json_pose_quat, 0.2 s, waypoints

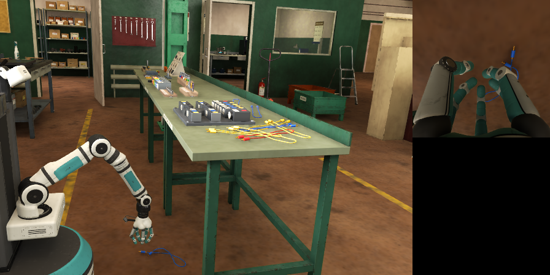R 562 148 159, -5 -2 -100, 95 32 -6, 41, tips 0 -37 147, 16 -5 147, 14 20 146, -15 20 146, -16 -5 147. Base. Camera 419 -1627 1259, 26 93 -26, 97 -26 4
{"arm": {"position": [0.562, 0.148, 0.159], "rotation": [0.014, -0.583, -0.812, 0.024], "gripper": 0.041, "thumb": [0.000, -0.037, 0.147], "index": [0.016, -0.005, 0.147], "middle": [0.014, 0.020, 0.146], "ring": [-0.015, 0.020, 0.146], "little": [-0.016, -0.005, 0.147]}, "base": [0.000, 0.000, 0.000]}

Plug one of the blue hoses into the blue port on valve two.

{"arm": {"position": [0.592, 0.222, 0.109], "rotation": [0.026, -0.751, -0.659, 0.026], "gripper": 0.042, "middle": [0.015, 0.020, 0.147], "ring": [-0.015, 0.020, 0.148], "little": [-0.017, -0.006, 0.148]}, "base": [0.001, 0.000, 0.000]}
